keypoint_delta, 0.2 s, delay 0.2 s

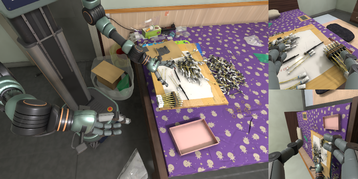R -39 425 170, 86 50 11, -50 87 -5, 44, tips 0 -31 145, 12 31 146, -12 30 146. L 211 616 556, 85 44 -28, -38 14 -92, 122, tips 0 70 145, 12 -69 146, -12 -69 146. Camera 1390, 1 81 59, 100 -1 0

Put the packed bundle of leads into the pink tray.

R500500500502496500497504499t500500500i500501500m500501500 L493499416503516510465556535i500500500m500500500
